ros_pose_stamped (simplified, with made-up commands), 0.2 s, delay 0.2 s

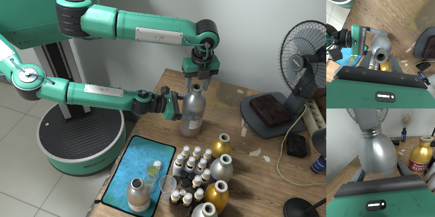R 628 435 141, 32 92 -24, 94 -33 0, 86. L 628 431 250, 0 0 -100, 26 96 0, 52. Camera 1126 50 851, -58 29 -76, 43 90 2
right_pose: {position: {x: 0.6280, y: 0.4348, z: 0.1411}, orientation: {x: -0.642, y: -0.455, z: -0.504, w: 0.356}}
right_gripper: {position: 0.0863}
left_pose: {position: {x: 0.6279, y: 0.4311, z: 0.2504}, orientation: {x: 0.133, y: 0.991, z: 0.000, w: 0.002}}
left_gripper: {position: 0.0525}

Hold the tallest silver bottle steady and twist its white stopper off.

right_pose: {position: {x: 0.6273, y: 0.4349, z: 0.1406}, orientation: {x: -0.642, y: -0.455, z: -0.503, w: 0.358}}
right_gripper: {position: 0.0763}
left_pose: {position: {x: 0.6277, y: 0.4322, z: 0.2508}, orientation: {x: 0.137, y: 0.991, z: 0.000, w: 0.002}}
left_gripper: {position: 0.0125}
